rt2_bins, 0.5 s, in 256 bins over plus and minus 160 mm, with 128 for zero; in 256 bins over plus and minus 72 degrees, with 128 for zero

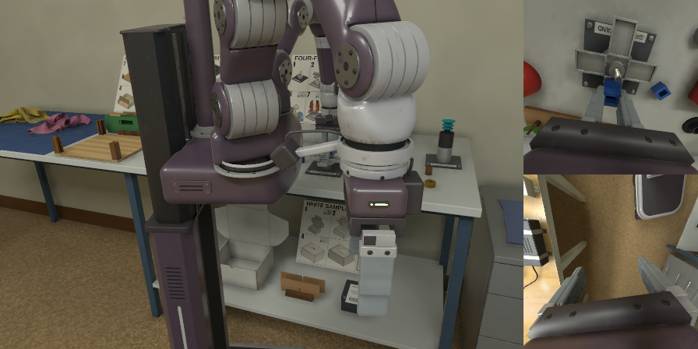R 237 -500 280, 0 0 -100, 0 100 0, 94. L 234 512 62, 0 0 -100, -96 27 0, 25. Base. Camera 181 -876 557, -13 91 -39, 99 12 -5

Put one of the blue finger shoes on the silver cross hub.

0 128 128 128 128 128 128 0 126 129 144 128 128 131 148 128 128 128
